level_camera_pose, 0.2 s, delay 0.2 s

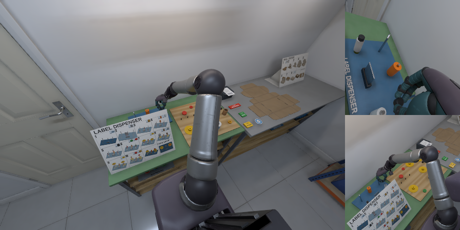R -87 632 638, 0 100 -1, -91 0 42, 9, tips 16 35 123, 24 58 125, 6 59 125, -10 42 56, -22 42 51. Base. Camera 764, 0 75 67, 100 0 0
R478658409500600499409500542009t500500500i500500500m500500500r500500500l500500500 B500500500

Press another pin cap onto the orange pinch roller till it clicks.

R452657415500600500407500536000t501518494i498490496m499490496l501499501
